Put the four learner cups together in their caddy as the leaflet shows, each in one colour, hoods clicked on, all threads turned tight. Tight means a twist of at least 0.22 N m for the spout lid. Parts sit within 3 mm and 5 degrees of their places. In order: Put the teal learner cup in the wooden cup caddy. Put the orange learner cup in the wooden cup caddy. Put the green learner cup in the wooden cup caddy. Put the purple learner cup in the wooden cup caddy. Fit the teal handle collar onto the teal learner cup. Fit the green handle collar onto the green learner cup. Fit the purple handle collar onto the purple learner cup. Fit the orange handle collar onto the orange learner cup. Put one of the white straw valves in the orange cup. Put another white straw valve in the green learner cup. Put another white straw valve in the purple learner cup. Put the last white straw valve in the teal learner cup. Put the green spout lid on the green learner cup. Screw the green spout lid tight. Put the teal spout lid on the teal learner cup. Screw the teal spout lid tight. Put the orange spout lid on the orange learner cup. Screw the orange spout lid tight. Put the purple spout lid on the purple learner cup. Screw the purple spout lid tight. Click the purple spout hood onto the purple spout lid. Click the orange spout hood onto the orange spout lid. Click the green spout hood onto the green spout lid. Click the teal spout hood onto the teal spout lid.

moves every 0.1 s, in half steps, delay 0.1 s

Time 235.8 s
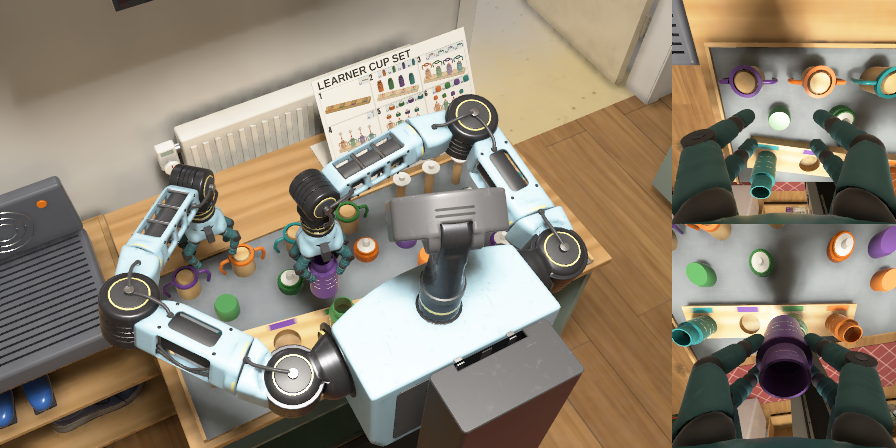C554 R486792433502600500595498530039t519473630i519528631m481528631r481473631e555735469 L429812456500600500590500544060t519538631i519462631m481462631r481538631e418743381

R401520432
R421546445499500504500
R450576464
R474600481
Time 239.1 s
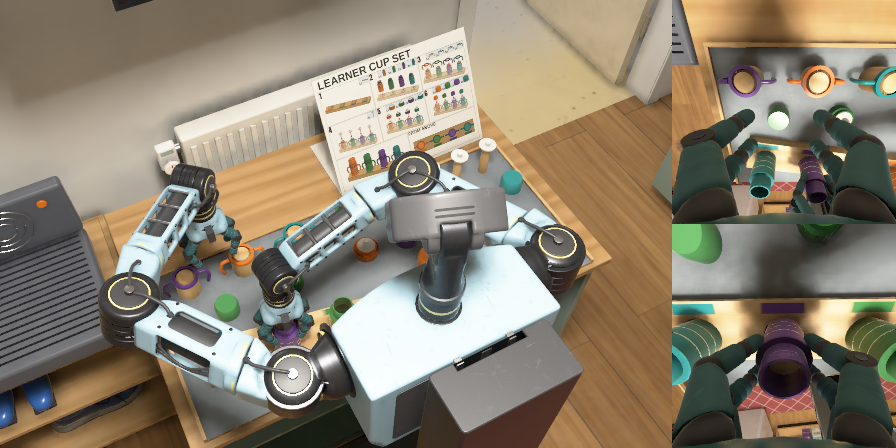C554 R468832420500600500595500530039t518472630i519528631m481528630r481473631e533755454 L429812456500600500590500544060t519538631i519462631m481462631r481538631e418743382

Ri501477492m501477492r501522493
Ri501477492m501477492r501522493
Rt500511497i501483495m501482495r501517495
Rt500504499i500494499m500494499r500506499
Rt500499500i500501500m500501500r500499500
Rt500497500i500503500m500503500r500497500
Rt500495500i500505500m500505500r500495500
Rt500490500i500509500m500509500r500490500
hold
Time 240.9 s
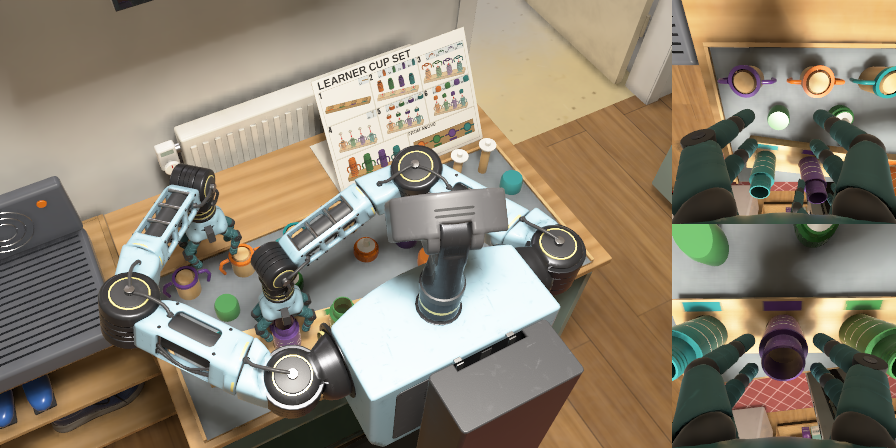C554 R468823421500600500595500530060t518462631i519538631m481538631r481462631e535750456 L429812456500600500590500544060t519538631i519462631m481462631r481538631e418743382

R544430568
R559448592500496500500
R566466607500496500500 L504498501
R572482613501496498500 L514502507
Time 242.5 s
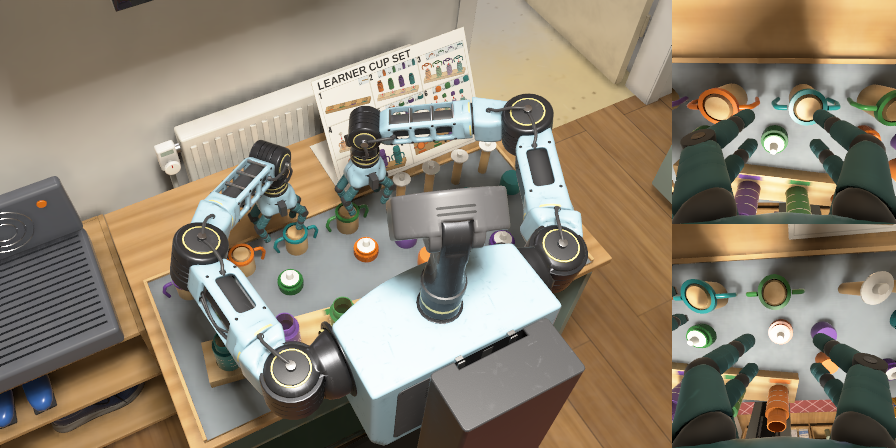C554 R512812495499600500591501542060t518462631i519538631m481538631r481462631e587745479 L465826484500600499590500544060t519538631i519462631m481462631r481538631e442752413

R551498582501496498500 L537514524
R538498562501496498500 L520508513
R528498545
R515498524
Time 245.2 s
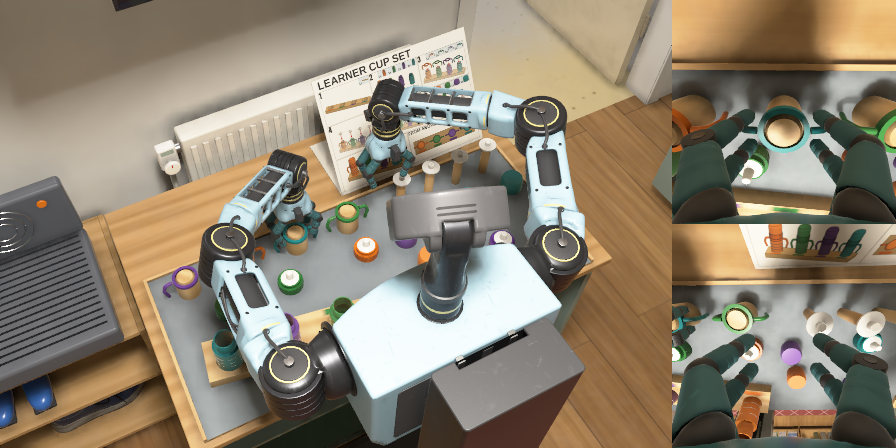C554 R521812509500600500590500544060t518462631i519538631m481538631r481462631e591746479 L469838487500600500590500544060t519538631i519462631m481462631r481538631e449760417

hold
hold
Lt500494500i500506500m500506500r500494500
Lt500488500i500512500m500512500r500488500
Lt500488500i500512500m500512500r500488500
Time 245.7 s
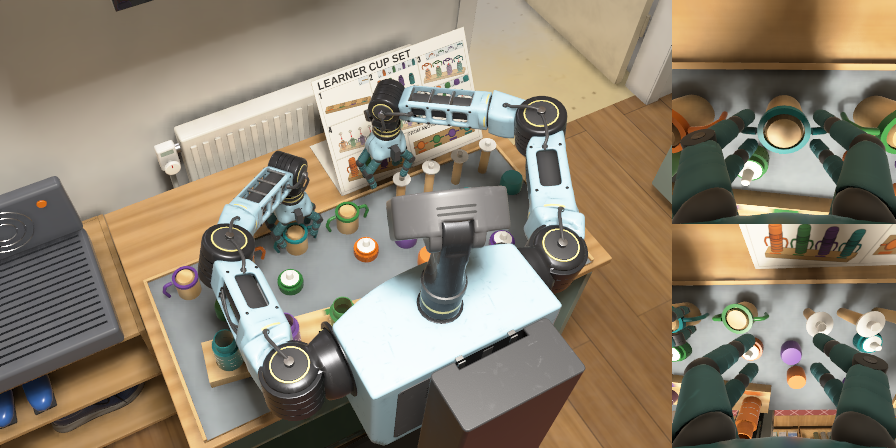C554 R521812509500600500590500544060t518462631i519538631m481538631r481462631e591746479 L469838487500600500590500544055t519535631i519464631m481464631r481536631e449760416

Lt500489500i500512500m500512500r500488500
Lt500498499i500504499m500504499r500496499
Lt500494498i500512497m500512497r500489497
Lt499489496i500519494m500520494r500482494
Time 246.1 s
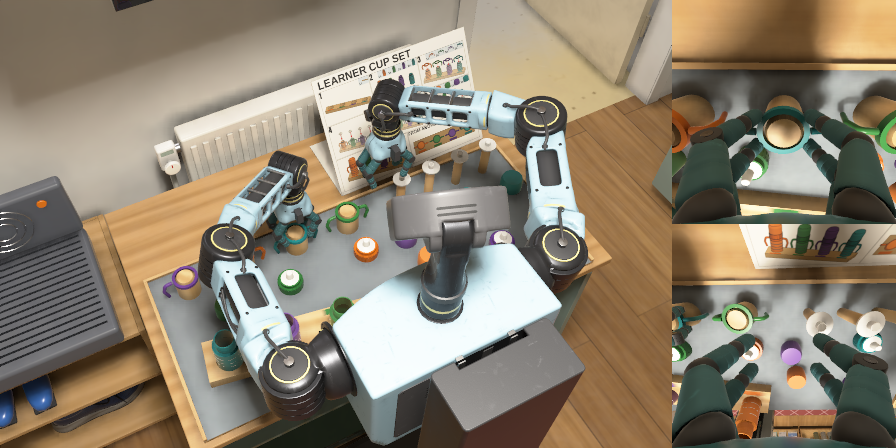C554 R521812509500600500590500544060t518462631i519538631m481538631r481462631e591746479 L469838487500600500590500544042t519528631i519470632m481469632r481529632e449760416

Lr500481495
R498500496 L501496498r500482495
R490506493 L501480498
R478516490 L499460497
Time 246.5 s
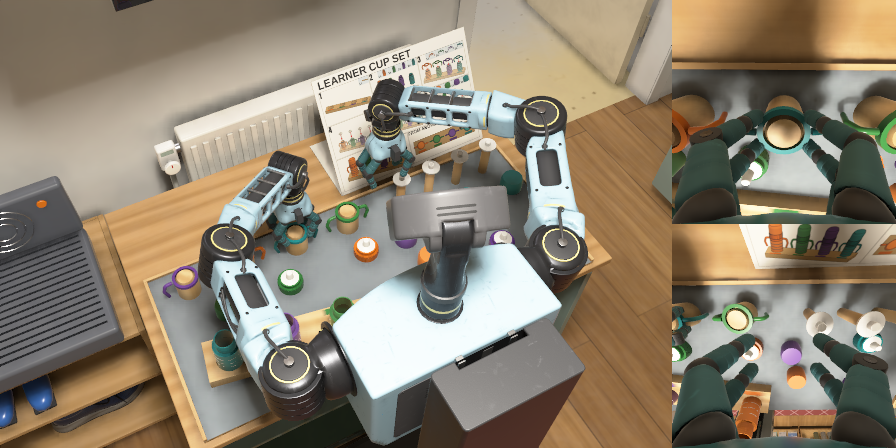C554 R521812509500600500590500544060t518462631i519538631m481538631r481462631e590747479 L469838487500600500590500544040t519528630i519472631m481471631r481528631e449759416

R460530485 L499432494
R446540481 L496412488500502500500
R435548478e433518499 L484406463500504500500e455438470
R430552475 L473410436
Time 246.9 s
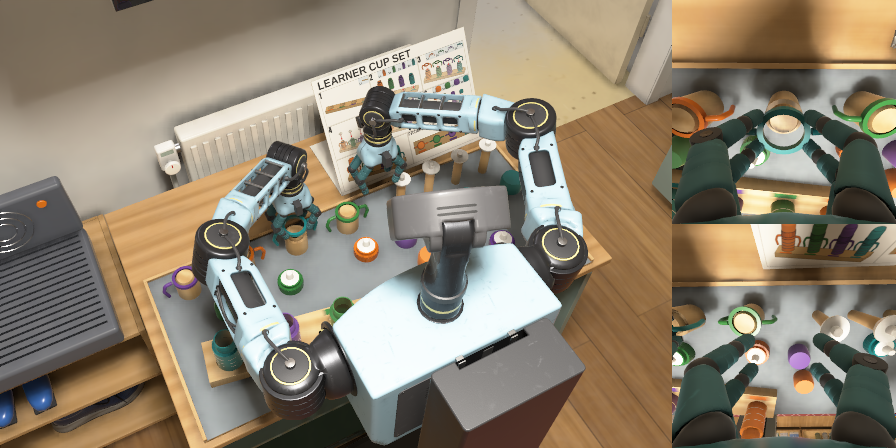C554 R514817507500600499590500544060t518462631i519538631m481538631r481462631e582749479 L469827486500600501590500544040t519528630i519472631m481471631r481528631e444752414

R433548477 L461426407498504499500
R442542478 L455442388498506499500
R456532483 L451458379497506501500
R468524486 L450468373497506501500
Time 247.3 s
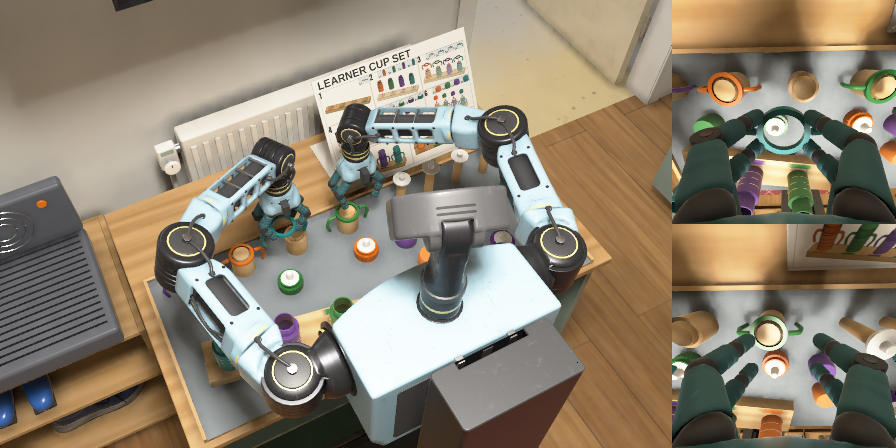C554 R503826503501600499590500544060t518462631i519538631m481538631r481462631e572753478 L463814471500600502591499541040t519528630i519472631m481471631r481528631e429743400

R481512492 L450474373497506501500
L450476373496506499500
L450478373496506499500
L450478373496506499500
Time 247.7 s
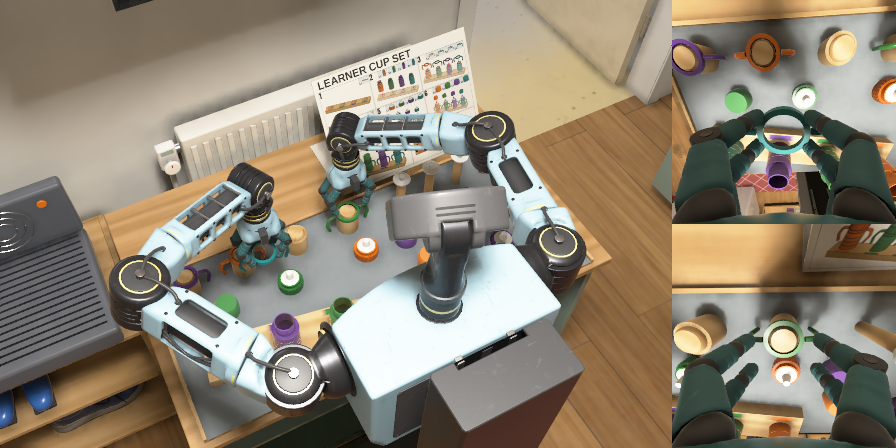C554 R499828502500600500590500544060t518462631i519538631m481538631r481462631e569754477 L454810450500600502593500538040t519528630i519472631m481471631r481528631e418741380

L448482372497506501500
L448486372497506501500
L450498373496506499500
L455510381496506499500
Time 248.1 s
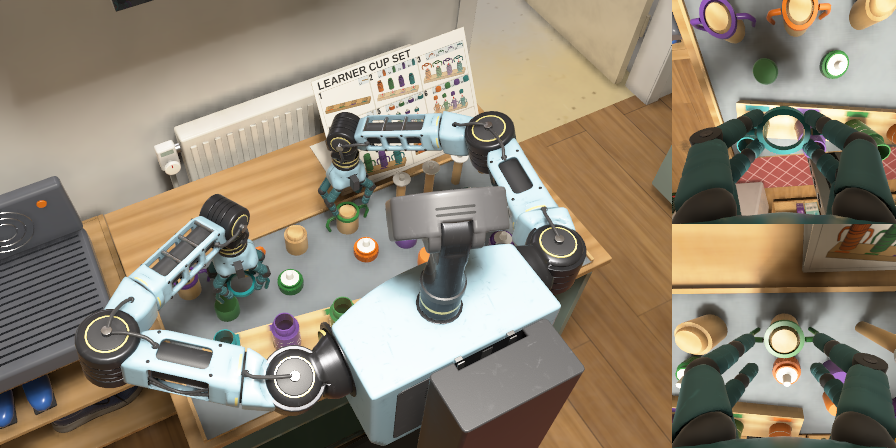C554 R499828502500600500590500544060t518462631i519538631m481538631r481462631e570754477 L446807431500600502594500535040t519528630i519472631m481471631r481528631e413743361

R503500499 L463530401497506501500
L474546427497506501500
L486552457
L494546479
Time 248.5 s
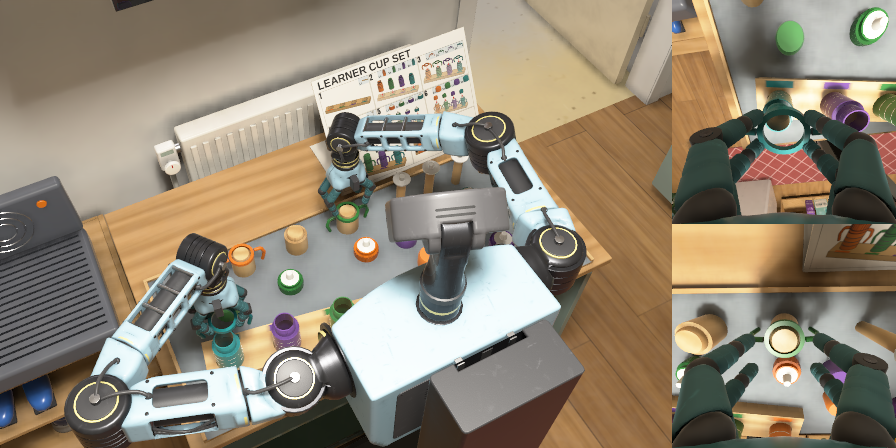C554 R499828502500600500590500544060t518462631i519538631m481538631r481462631e570754477 L439811414500600501595500532040t519528630i519472631m481471631r481528631e414750341

L500530493
L502514497500502500500
hold
hold
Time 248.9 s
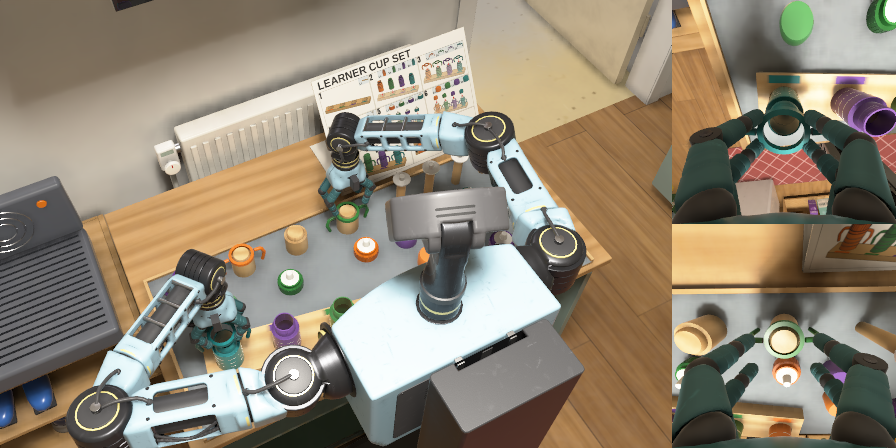C554 R499828502500600500590500544060t518462631i519538631m481538631r481462631e569754477 L438817411500600500595500530040t519528630i519472631m481471631r481528631e415752338

hold
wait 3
L504498501
hold
hold
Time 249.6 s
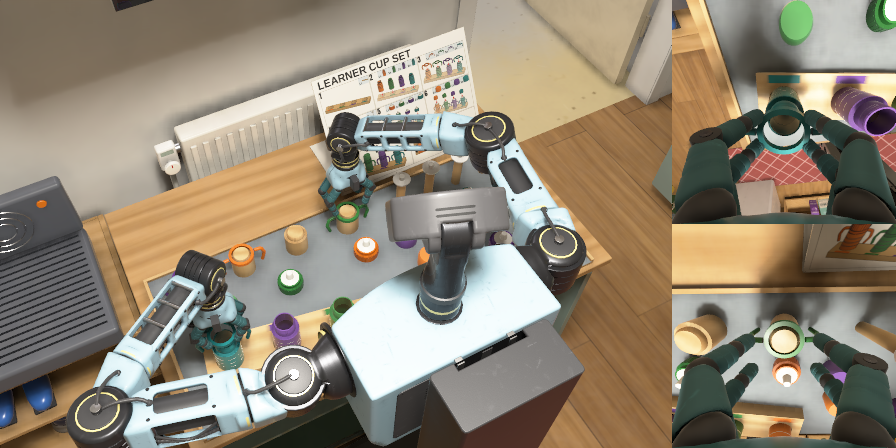C554 R499828502500600500590500544060t518462631i519538631m481538631r481462631e569754477 L438817411500600501595500530040t519528630i519472631m481471631r481528631e415752338

hold
hold
L503512499
R501500498 L503524499
R503512499 L504532498
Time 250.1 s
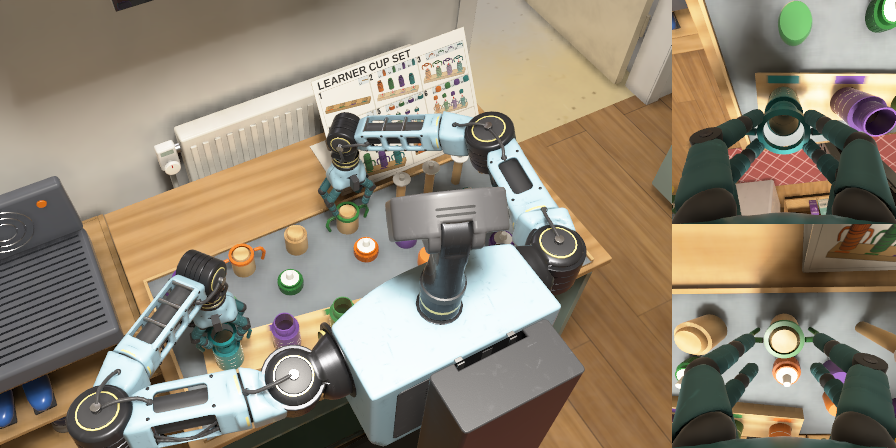C554 R499828502500600500590500544060t518462631i519538631m481538631r481462631e569754477 L438818411500600501595500530040t519528630i519472631m481471631r481528631e415752339

R503524499 L504532498
R504538498 L503530499
R503546499 L503528499
R503544499 L501526498
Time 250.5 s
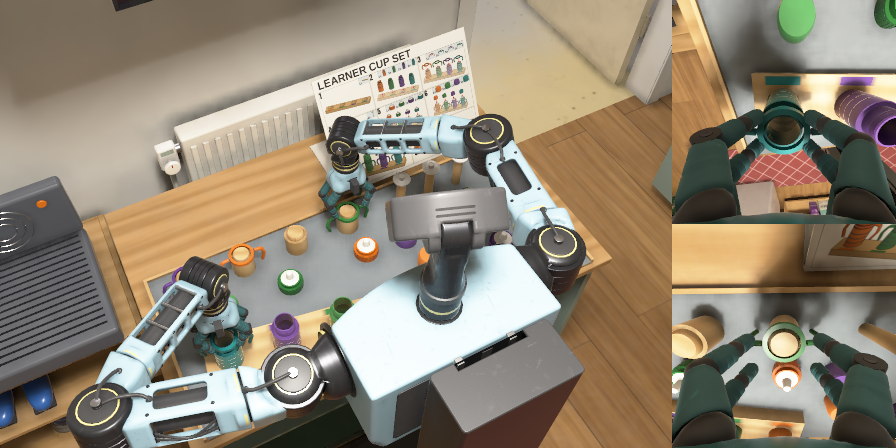C554 R499833502500600500590500544060t518462631i519538631m481538631r481462631e569757477 L438824411500600500595500530040t519528630i519472631m481471631r481528631e414753340

R503536499502500501500 L501524498
R503520499 L501516498
L503508499
hold
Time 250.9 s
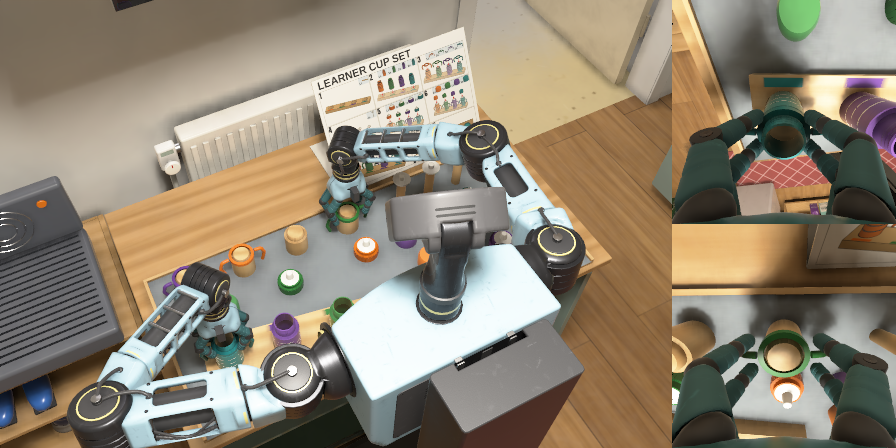C554 R499838502500600500590500544060t518462631i519538631m481538631r481462631e568759476 L438828411500600500595500530040t519528630i519472631m481471631r481528631e414753341

hold
hold
Rt500512500i500488501m500488501r500512501 Lt500495499i500509498m500509498r500491498
R501498498 Lt500499500i500499500m500499500r500499500
Rt500512500i500488500m500488500r500512500 Lt500502500i500498500m500498500r500502500
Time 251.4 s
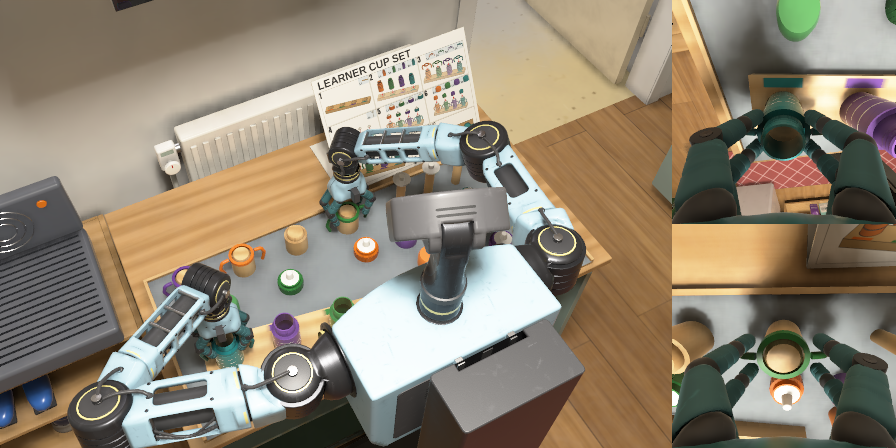C554 R500839502500600500590500544056t518464631i519536631m481537631r481464631e568760476 L438828411500600500595500530040t519528630i519472631m481471631r481529631e414753341

Rt500501500i500499500m500499500r500501500 Lt500504500i500496500m500496500r500504500
Rt500505499i500492498m500491498r500508498 Lt500509500i500492500m500493500r500509500
Rt500510497i500484496m500483496r500516496 Lt500509500i500491500m500492500r500509500
Rt500514496i500478494m500477494r500522494 Lt500506501i500494500m500495500r500506500
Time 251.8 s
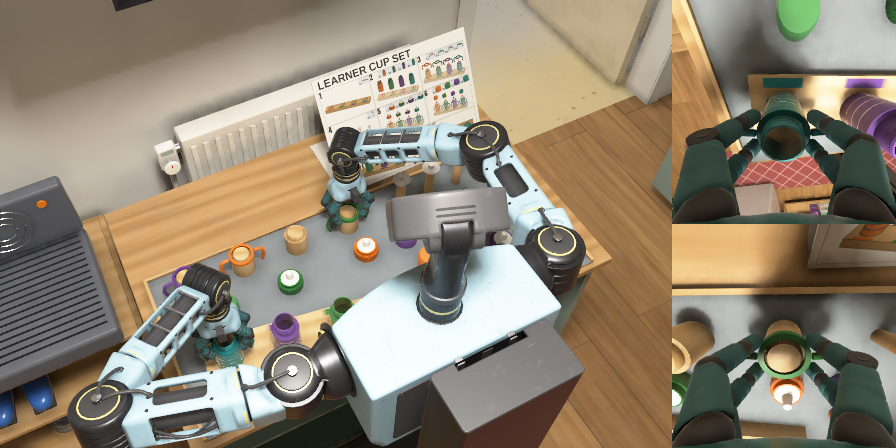C554 R499838502500600500590500544042t519472632i519530631m481531631r481470632e568760476 L438828411500600500595500530053t519535630i519465631m481465631r481535631e414753341

Ri500480494r500521494 Li500498500r500502500
R503488499m500479494 L501490498
R503470499 L501474498
R503446492500502500500 L498454506
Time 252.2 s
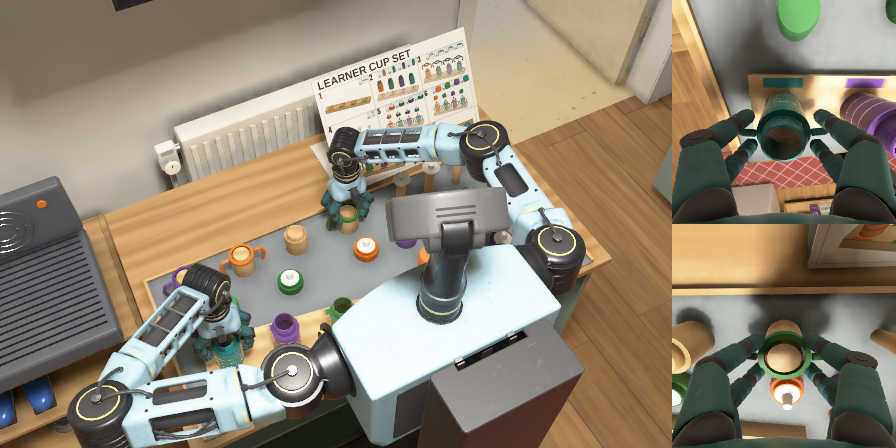C554 R499838502500600501590500544039t519473631i519528631m481530631r481472631e568759476 L438828411500600500595500530061t519539631i519462631m481462631r481538631e414753340

R503424478 L492440516500498500500
R501414452500504500500 L477442538499496502500
R499422418498506499500 L459458564499494502500e492468559
R499436389498506499500 L447480587500494500500
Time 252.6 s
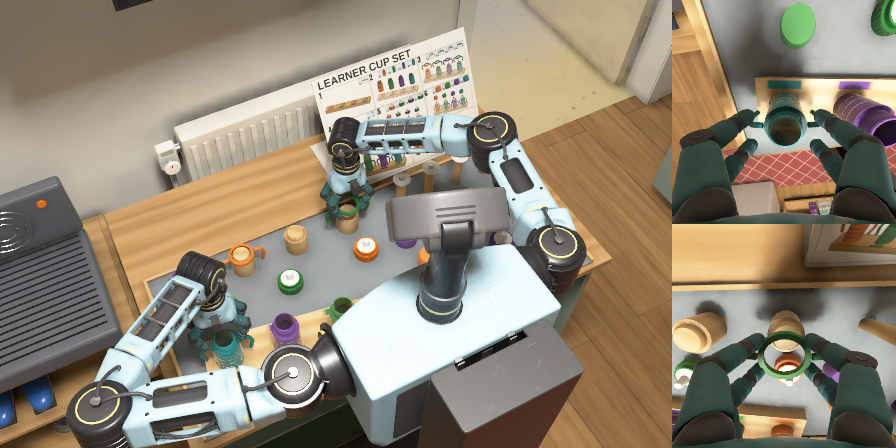C554 R499825497500600501590500543039t519473631i519528631m481530631r481472631e572751478 L436819415500600500595500531061t519539631i519462631m481462631r481538631e413751344

R499452372498506499500 L438500600500492500500
R500466363498508499500 L436514604500490500500
R499474357498508499500e491476496 L435524605502490501500
R499478357497508501500e478474493 L437528605503490502500
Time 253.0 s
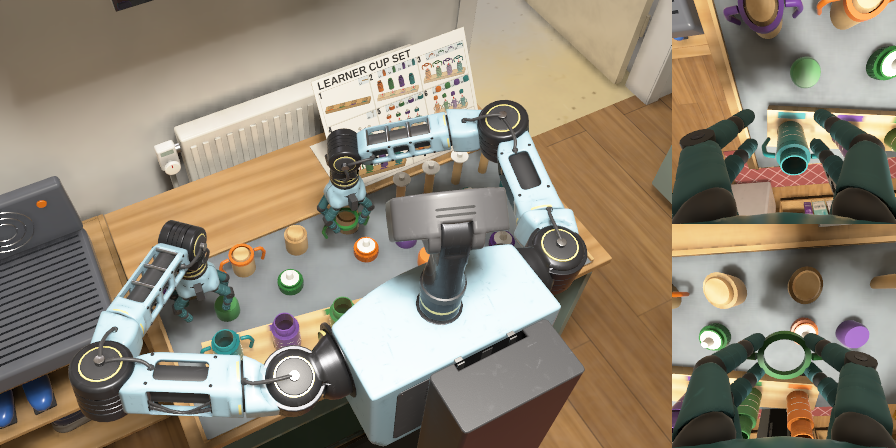C554 R499817476500600501592500539039t519473631i519528631m481530631r481472631e574746478 L425819432501600499593499536061t519539631i519462631m481462631r481538631e413747361

R499482357497508501500 L438530600503490502500
R499484357496508499500 L443530592502490504500
R499488357497508498500 L452528579502492504500
R499494367498506499500 L462526564503492502500
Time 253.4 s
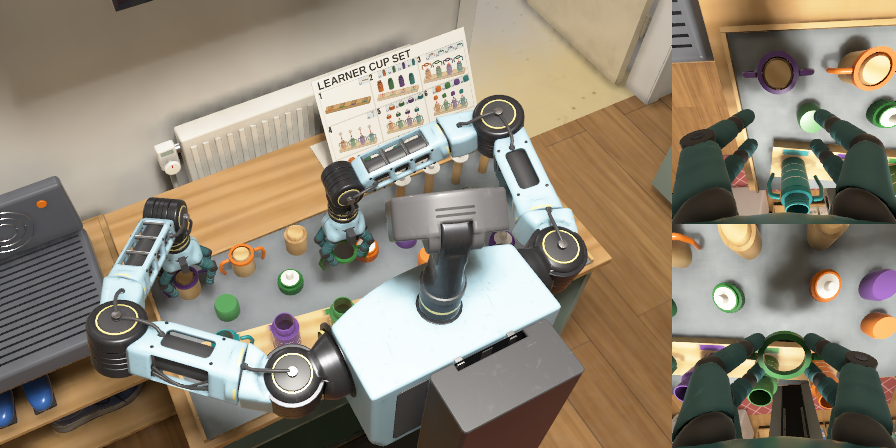C554 R498814452499600501594500535039t519473631i519528631m481530631r481472631e568742476 L414824449501600499591500541061t519539631i519462631m481462631r481538631e416749377

R499502382498506499500 L473524544503494502500
R500512406498506499500 L484518528
R501520433 L494510513
R502520461497504501500 L499504504502498501500
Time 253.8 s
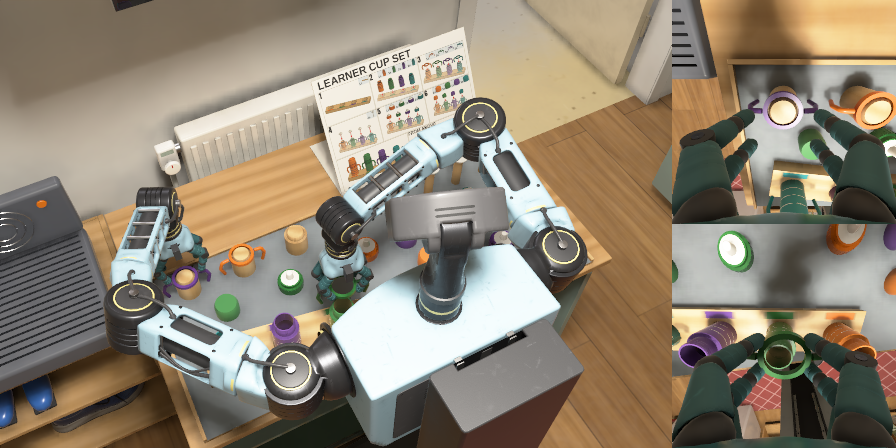C554 R497815433500600501595499531039t519473631i519528631m481530631r481472631e559742473 L409828457501600500590500544061t519539631i519462631m481462631r481538631e418751384

hold
hold
hold
R503500499
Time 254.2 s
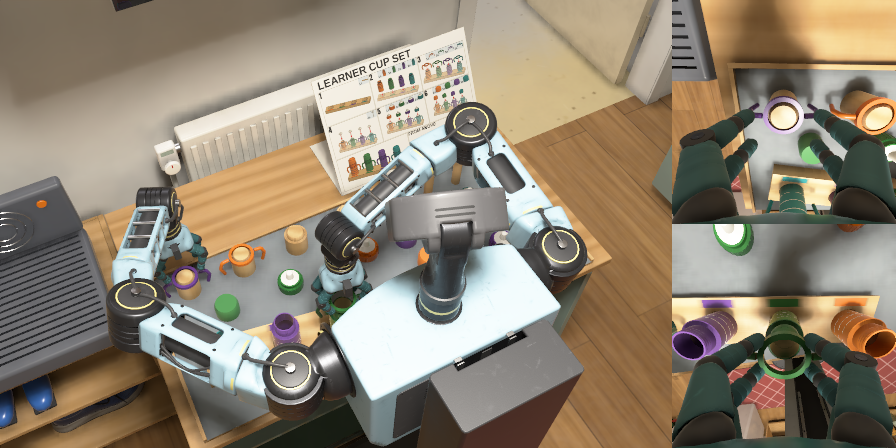C554 R497817430500600500595500530039t519473631i519528631m481530631r481472631e558743472 L409828457500600500589500545061t519539631i519462631m481462631r481538631e418751384

hold
R503502499
R503512499500498500500
R503526499 L503500499
R503532499 L501510498
R503534499 L501524498
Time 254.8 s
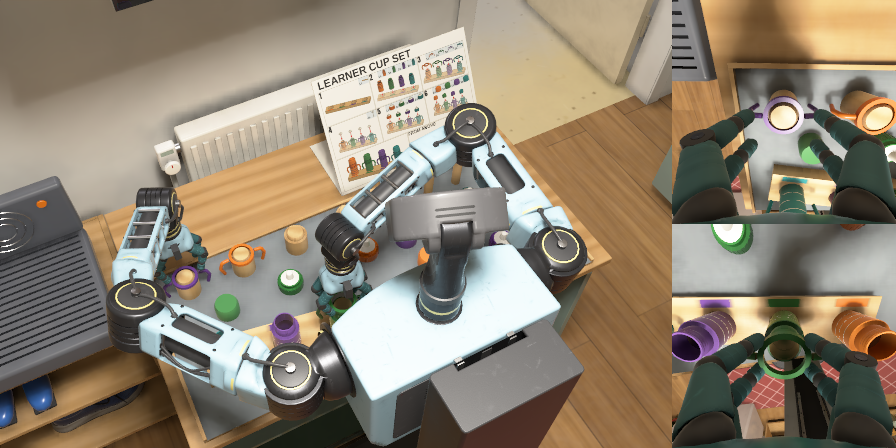C554 R497819430500600500595500531039t519473631i519528631m481530631r481472631e558744472 L409828457500600500589500545061t519539631i519462631m481462631r481538631e418751384

R503532499 L501538498
R504530498 L502546497
R503528499 L501542498e507514512
R501526498 L503534499
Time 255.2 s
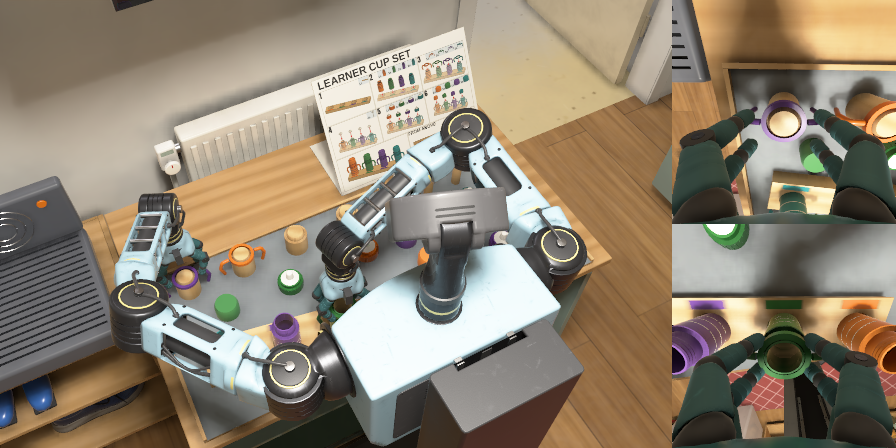C554 R498825430500600500595500531039t519473631i519528631m481530631r481472631e557747472 L409834457501600500589500545061t519539631i519462631m481462631r481538631e419754385

R501518498 L503518499
hold
hold
Ri501481495m501480494r501520494
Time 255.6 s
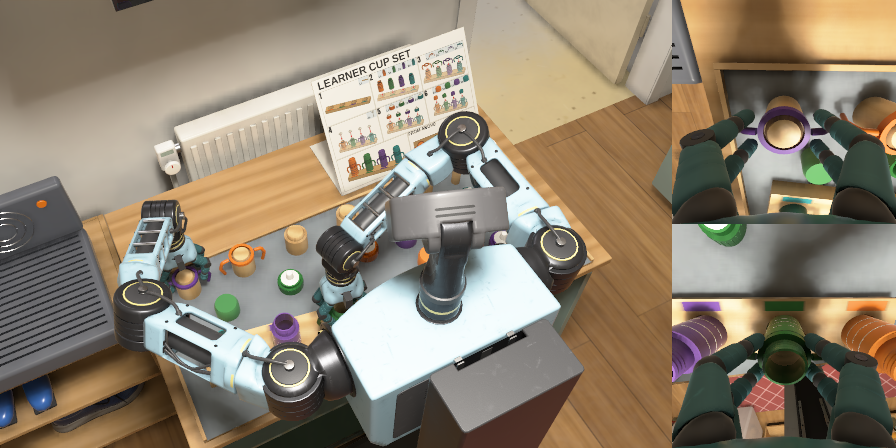C554 R497828430500600500595500531039t519473631i519528631m481529631r481472631e556749472 L409838457500600500589500545061t519539631i519462631m481462631r481538631e419755386

Ri501481495m501480494r501520494
Ri501481495m501480494r501520494
Rt499506499i501490498m501489498r501510498 Lt500488500i500512500m500512500r500488500
Rt500499500i500500499m500500501r500499500
Rt500498500i500502500m500502500r500498500 Lt500488500i500512500m500512500r500488500
Rt500496500i500504500m500504500r500496500 Lt500498500i500502500m500502500r500498500
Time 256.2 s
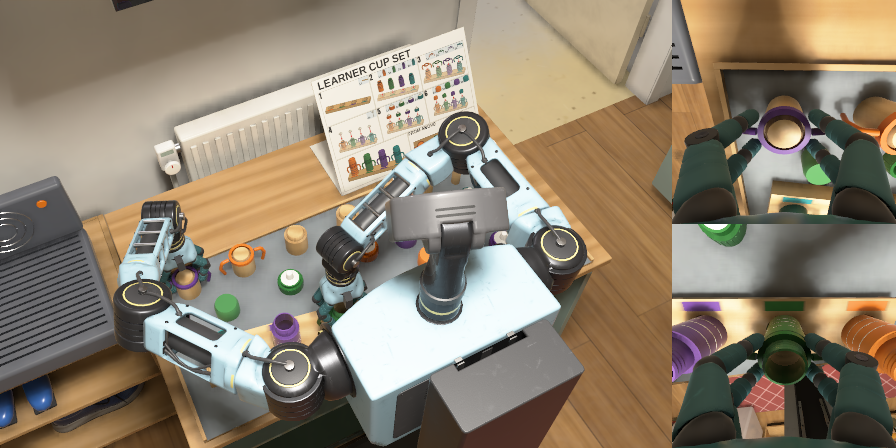C554 R497828430500600500595500531041t519472631i519529631m481530631r481471631e556749472 L409838457500600500589500545045t519530631i519469631m481469631r481531631e419755386

Rt500492500i500508500m500508499r500492500 Lt499495498i500509498m500510498r500490498
Rt500491500i500509500m500508500r500492500 Lt499490497i500517496m500518496r500483496
Rt500494500i500505500m500503500r500495500 Lt500488496i500520494m500520494r500480494
Rt499498500 Li500519495
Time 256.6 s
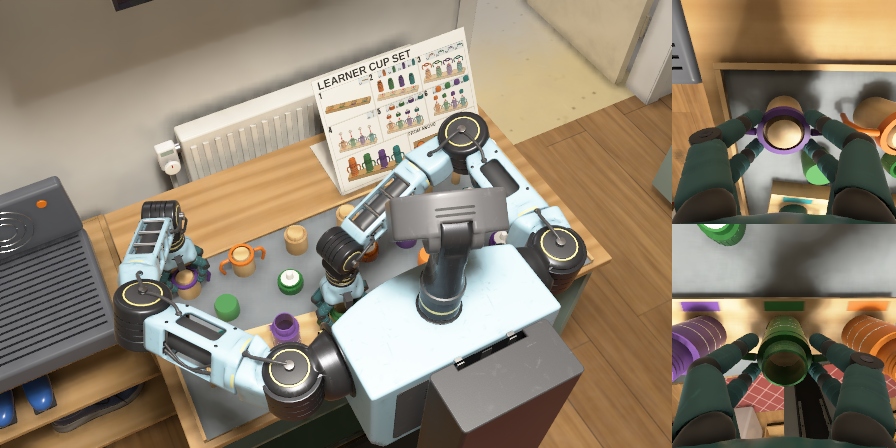C554 R497829430500600500595500531055t519465631i519536631m481537631r481464631e556749472 L409838457500600500589500545041t519528631i519471631m481470631r481529631e419755386

R503488499r500501500 L503488499m500519495r500481495
R503472499 L503472499
R509450508 L511448495499502502500
R519434522 L522428486
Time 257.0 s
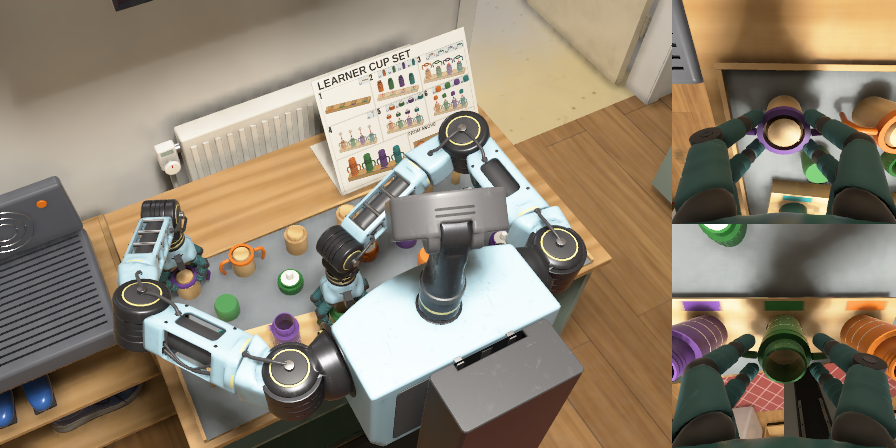C554 R498826430500600500595500531059t518462631i519538631m481538631r481463631e557747472 L409836457500600500589500545040t519527630i519472631m481471631r481529631e419753385

R539432546 L544416474499504502500
R559444570 L567416458500504500500
R575462593 L586424447500506500500
R583478603e619486519 L600436440498506499500
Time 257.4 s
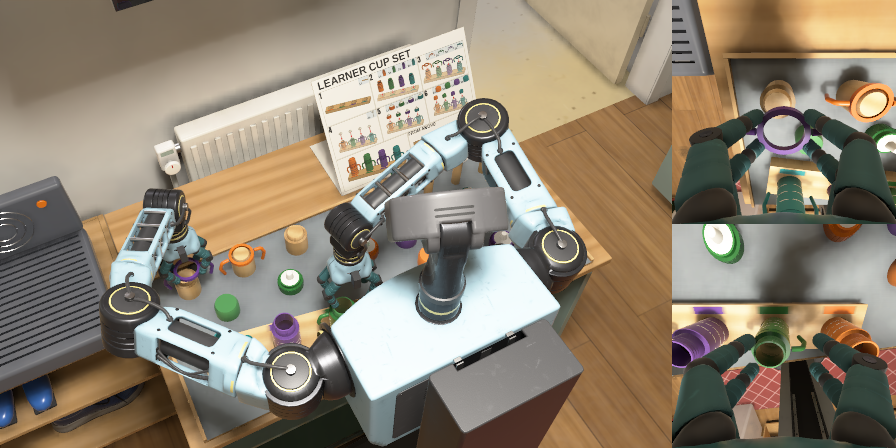C554 R503816436500600500595501531059t518462631i519538631m481537631r481463631e566743475 L415824453499600500590501543040t520527630i519472631m481471631r481529631e416748379

R585490607 L605446436498506499500
R586498608 L609454431498506499500e495476461
R586504608 L609458431498508499500
R586506608 L612460430497508498500
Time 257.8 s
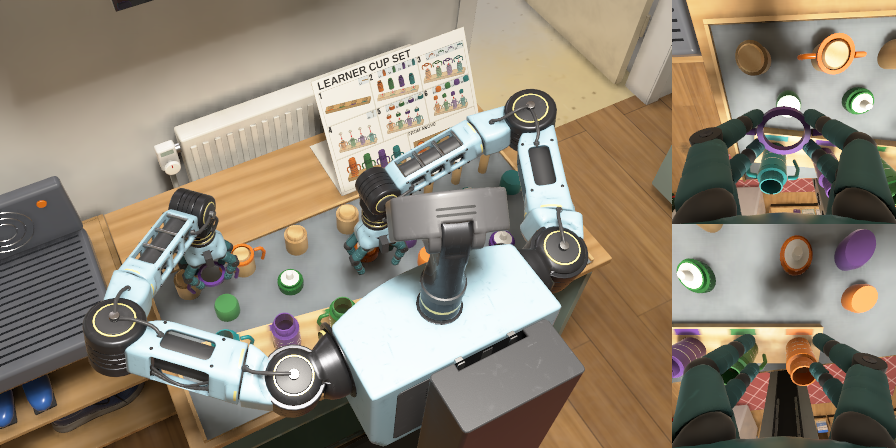C554 R516813454499600499595501531059t518463631i519538631m481537631r481463631e588741478 L432814443499600501592501540040t520527630i519472631m481471631r481529631e414744369

R588506609 L612464430497508498500
R587504611 L613468428497506498500
R588506609e582508475 L610480429497506498500
R586506608 L607494434498506499500
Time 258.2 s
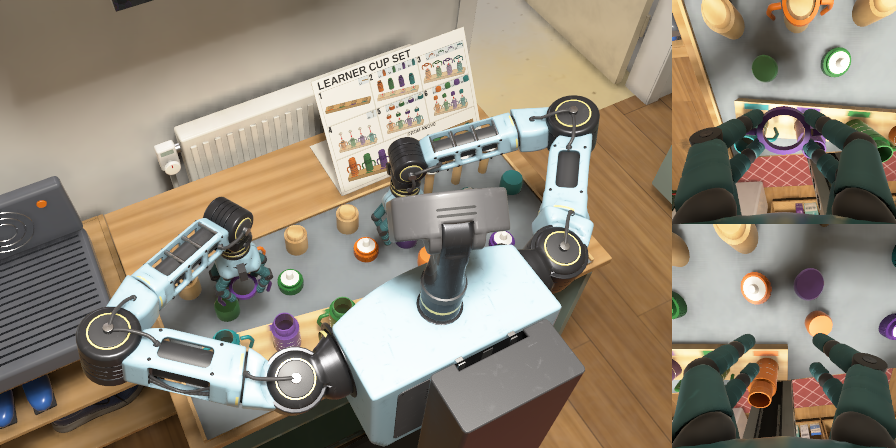C554 R531814473499600499595501531059t518463631i519538631m481537631r481463631e606744475 L450808431499600501593501536040t519527630i519472631m481471631r481529631e414741365

R586506608503500499500 L588518443498506499500
R585506610 L563542460497506498500
R585506610 L536554476497506498500
R585504610 L518552488
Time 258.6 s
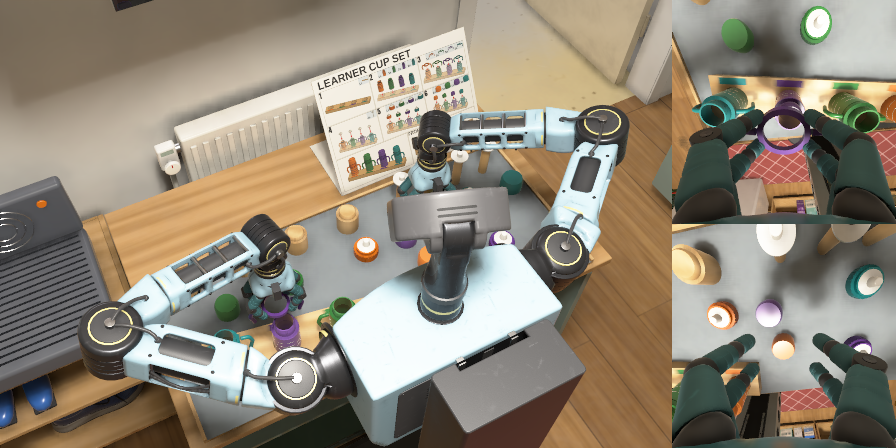C554 R545815492499600499595501531059t518463631i519538631m481537631r481463631e618746471 L466810422499600501594501533040t519527630i519472631m481471631r481529631e414740367

R586504608 L507538493501504498500
R586504608
R586504608
R586504608e492502504
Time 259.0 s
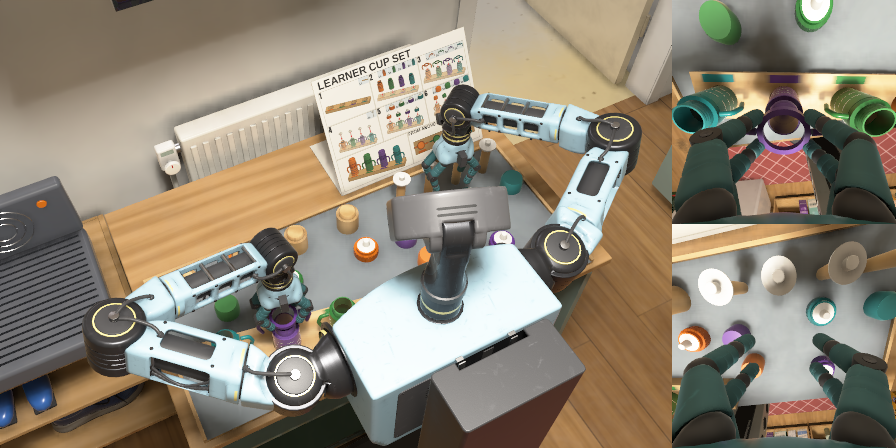C554 R561816513499600499595501531059t518463631i519538631m481537631r481463631e623748468 L468817420499600500595501530040t520527630i519472631m481471631r481529631e414743369

R586506608e478500512 Lt499490498e502494504
R585506607
R579504598
R569502587 L499500497
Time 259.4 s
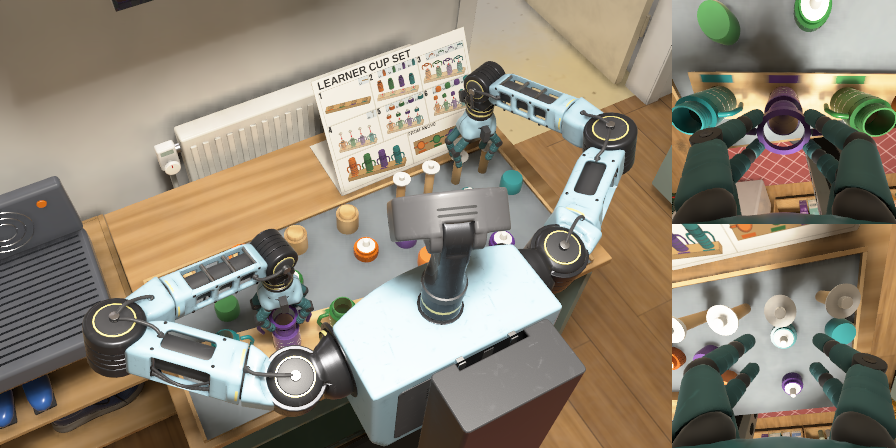C554 R575817532499600499595501531059t518463631i519538631m481537631r481463631e619749471 L468817421499600500595500530040t519528630i519472631m481471631r481529631e414743369

R557502569
R544500553
R528500533
R515500517
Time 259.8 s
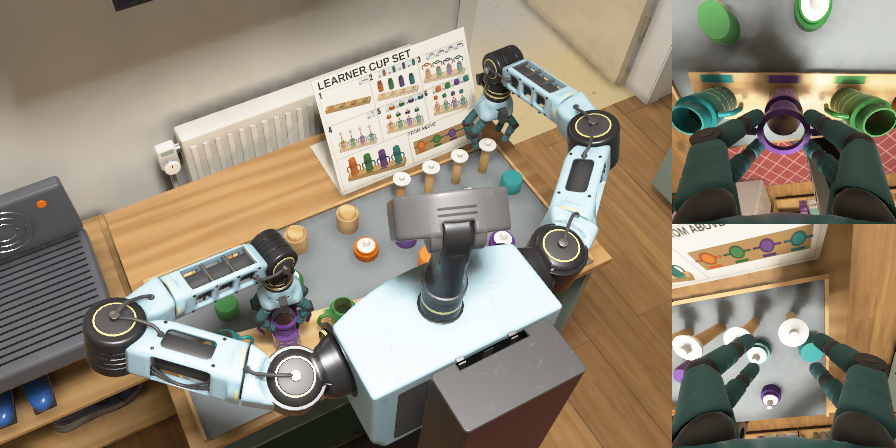C554 R585817543499600499595501531059t518463631i519538631m481537631r481463631e613750473 L468817421499600500595500530040t519528630i519472631m481471631r481529631e414743369

hold
hold
hold
hold
hold
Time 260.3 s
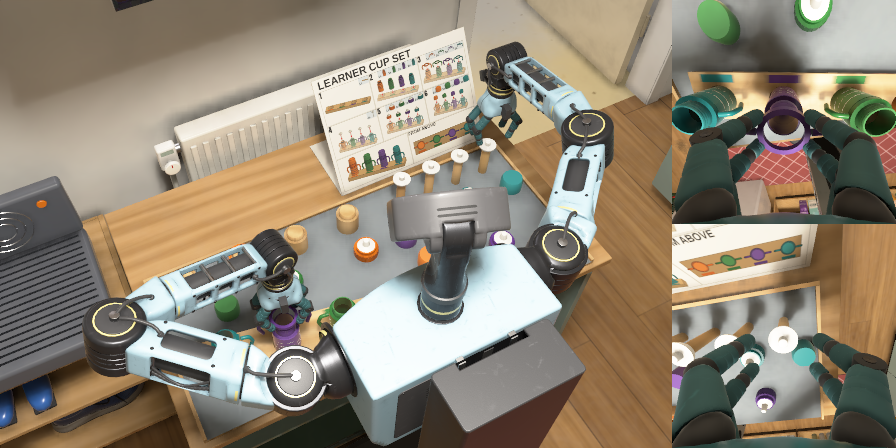C554 R586818545500600500595500531059t518463631i519538631m481537631r481463631e612750474 L468817421500600500595500530040t519528630i519472631m481471631r481529631e414743369

hold
R498498496 L498500496
hold
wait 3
L500512500
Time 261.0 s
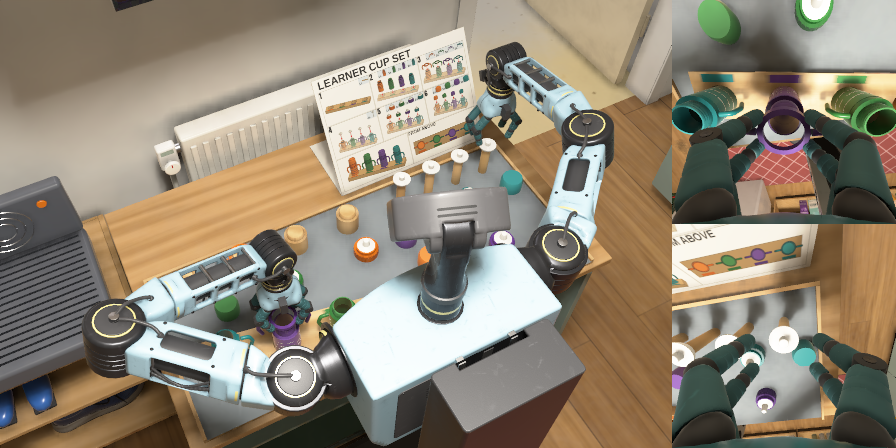C554 R586818545500600500595500531059t518463631i519538631m481537631r481463631e613750474 L468817420500600500595500530040t519528630i519472631m481471631r481529631e414743369

L500526500498500499500
L499534497
L499534497
L499532497
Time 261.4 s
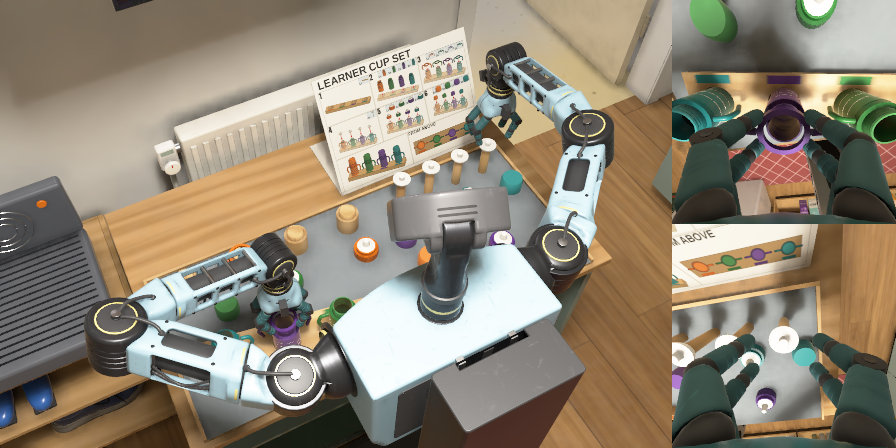C554 R586818545500600500595500531059t518463631i519538631m481537631r481463631e613750474 L468822420500600499595500530040t519528630i519472631m481471631r481529631e414745371

L499530497
L499528497
L499524497
L499516497
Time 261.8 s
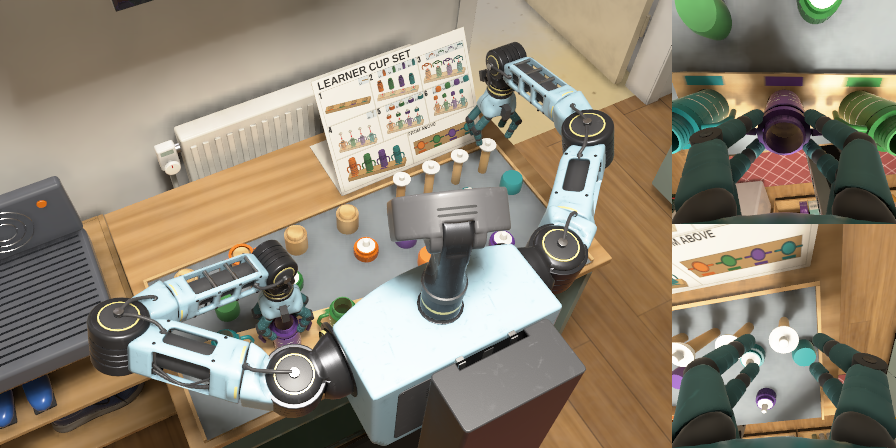C554 R586818545500600500595500531059t518463631i519538631m481537631r481463631e613750474 L468827420500600499595500530040t519528630i519472631m481471631r481529631e414747372

L501508498
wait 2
Lt499493499i501514496m501514496r501486496
Lt500498500i500505499m500505499r500495499
Lt500501500i500499500m500499500r500501500
Lt500503500i500497500m500497500r500503500
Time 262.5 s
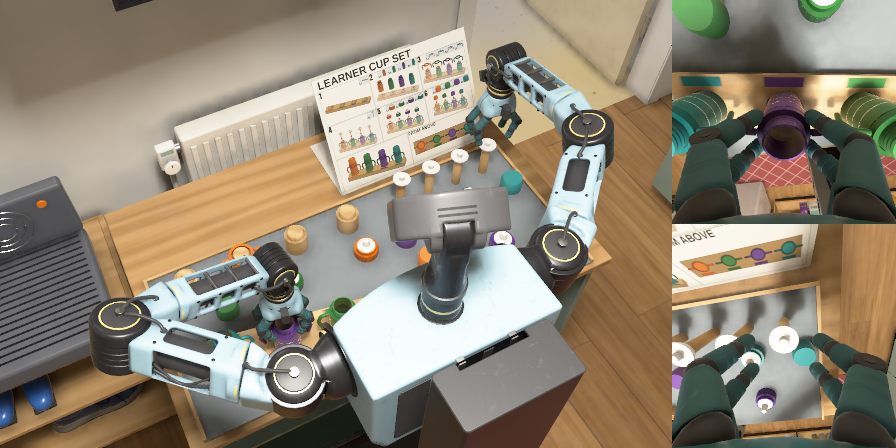C554 R586818545500600500595500531059t518463631i519538631m481537631r481463631e613750474 L468828421500600499595500530042t519529630i519470631m481470631r481530631e414747372

L499502497t500505500i500495500m500495500r500505500
Lt500509500i500492500m500492500r500508500
Li500492500
Li500495500m500496500
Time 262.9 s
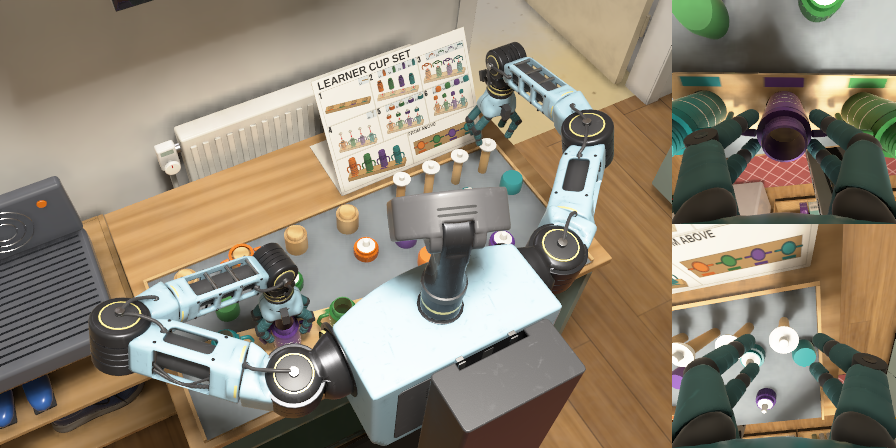C554 R586818545500600500595500531059t518463631i519538631m481537631r481463631e613750474 L468828420500600499595500530054t519535631i519465631m481464631r481535631e414747372

Li500498500r500502500
hold
L499496497
L499482497
L499464502
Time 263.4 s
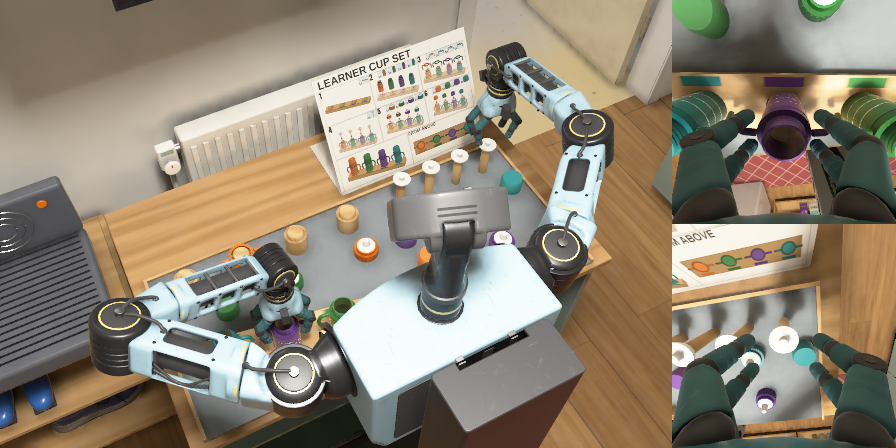C554 R586818545500600500595500531059t518463631i519538631m481537631r481463631e613750474 L468828420500600500595500530060t519538630i519462631m481462631r481538631e414747372

L491446513500498500500
L482440531500496500500e503472499
L464454560500494500500e508474517
L451476588500494500500
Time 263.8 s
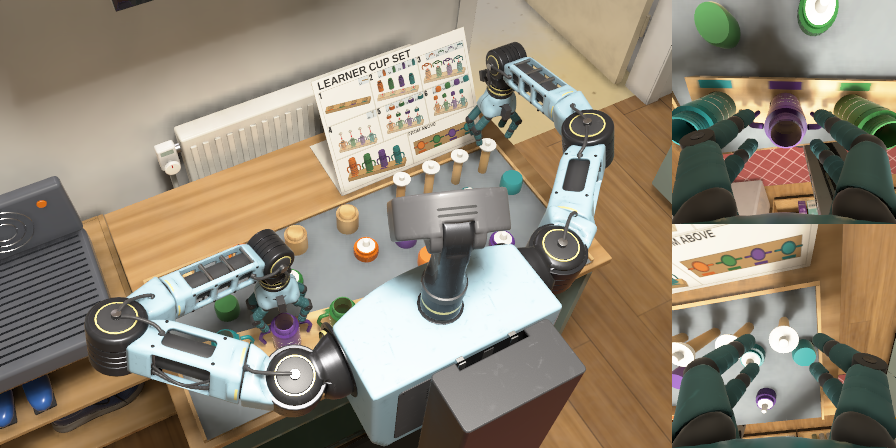C554 R586818545500600500595500531059t518463631i519538631m481537631r481463631e613750474 L466819424500600500595500531060t519538630i519462631m481462631r481538631e414744371

L442498605500494500500
L438514610502492501500
L437524612502492501500
L436530611502490501500
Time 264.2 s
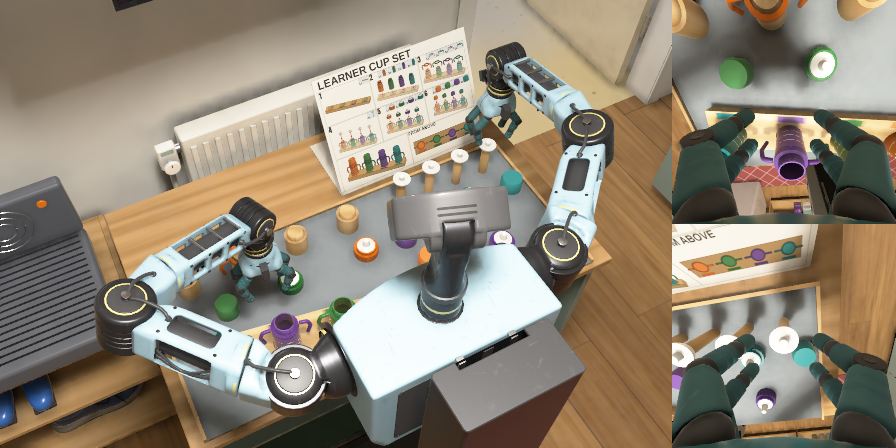C554 R586818545500600500595500531059t518463631i519538631m481537631r481463631e613750474 L455820444500600499593500536060t519538630i519462631m481462631r481538631e418744381

L437534609502490501500
L439534606503492502500e536522572
L447530594503492502500
L454526580503492502500
